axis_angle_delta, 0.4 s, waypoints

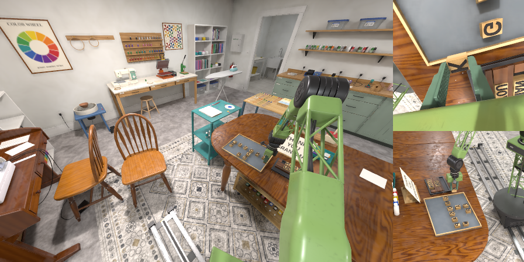R 885 -19 66, 0 0 -100, 91 -42 0, 35. Base. Camera 21 228 879, 75 31 -59, 38 -93 0

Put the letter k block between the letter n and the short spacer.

position: 7.4 -12.0 0.0; rotation: -0.04 -0.10 0.99 1.9; gripper: 2.2
base: 0.0 0.0 0.0
